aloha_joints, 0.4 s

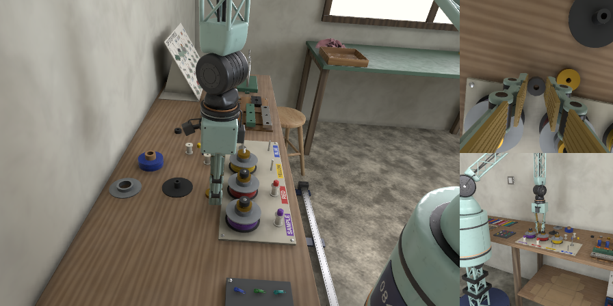R joints 38 47 134 -6 -1 -36, 463 -337 56, 1 0 -100, 5 -100 0, 27. Torso joints 228. Base. Camera 435 312 610, 0 -84 -55, -100 -4 6
[0.663, 0.822, 2.333, -0.096, -0.022, -0.622, 0.15, 0.228, 0.000, 0.000, 0.000]

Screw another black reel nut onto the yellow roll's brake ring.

[0.756, 0.738, 2.298, -0.012, 0.102, -1.264, 0.10, 0.228, 0.000, 0.000, 0.000]
